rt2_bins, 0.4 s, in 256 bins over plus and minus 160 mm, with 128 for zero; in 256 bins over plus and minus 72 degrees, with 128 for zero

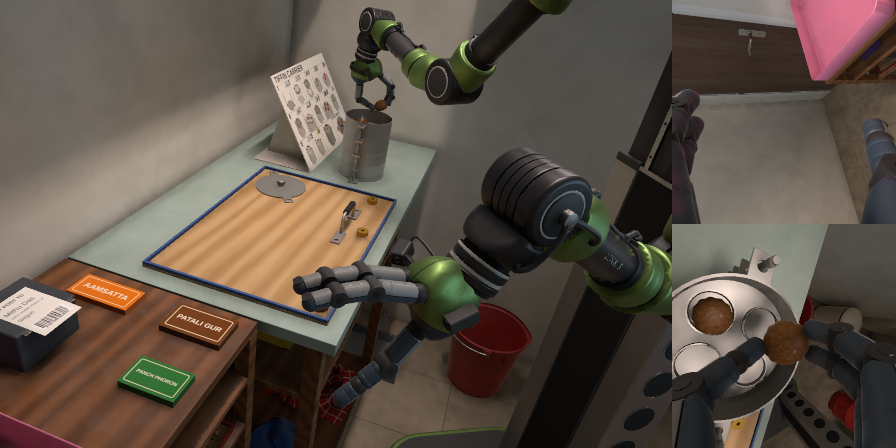R 200 -796 222, -51 -14 -85, -86 7 51, 30, tips 0 -24 145, 12 23 146, -12 24 147. L 565 316 324, 92 19 -34, -33 -6 -94, 126, tips 0 75 145, 12 -74 147, -12 -74 147. Base. Camera 672 670 663, -22 -84 -49, -97 19 12

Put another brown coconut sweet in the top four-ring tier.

0 129 128 99 128 128 128 224 128 128 128 128 128 128 128 128 128 128 128 128 128 128 128 0 128 128 128 128 128 128 128 128 128 128 128 128
